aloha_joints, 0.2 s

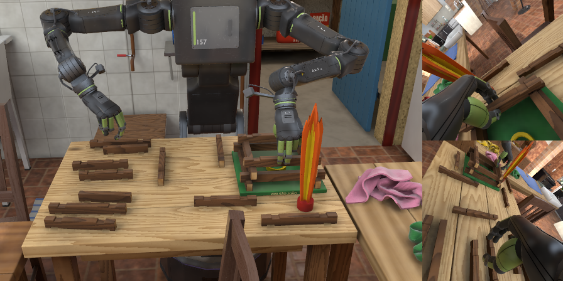R joints 65 87 -80 111 112 -48 -50, 381 -337 120, 0 0 -100, 49 87 0, 30, tips 15 25 124, 24 69 125, 7 70 125, -10 40 66, -21 39 59. L joints 67 43 -80 105 38 -73 68, 531 160 99, 0 1 -100, -100 -1 0, 13, tips 15 -33 124, 24 -61 125, 6 -62 125, -10 -42 56, -22 -42 51. Torso joints 443. Base. Camera 1632 -93 733, -89 4 -46, 5 100 -1
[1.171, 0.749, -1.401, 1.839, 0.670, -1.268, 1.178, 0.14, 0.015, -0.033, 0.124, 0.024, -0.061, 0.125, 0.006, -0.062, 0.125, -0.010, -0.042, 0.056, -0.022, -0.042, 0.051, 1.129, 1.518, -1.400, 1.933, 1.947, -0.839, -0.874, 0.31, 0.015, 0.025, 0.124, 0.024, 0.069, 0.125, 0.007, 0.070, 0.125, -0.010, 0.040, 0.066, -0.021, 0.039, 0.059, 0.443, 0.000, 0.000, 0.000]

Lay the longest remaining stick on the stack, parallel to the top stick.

[1.157, 0.749, -1.404, 1.835, 0.656, -1.257, 1.183, 0.00, 0.017, -0.049, 0.119, 0.022, -0.053, 0.122, 0.006, -0.054, 0.121, -0.011, -0.042, 0.056, -0.021, -0.041, 0.051, 1.129, 1.518, -1.400, 1.934, 1.947, -0.839, -0.874, 0.31, 0.015, 0.024, 0.124, 0.024, 0.069, 0.125, 0.007, 0.070, 0.125, -0.010, 0.040, 0.066, -0.022, 0.039, 0.059, 0.443, 0.000, 0.000, 0.000]
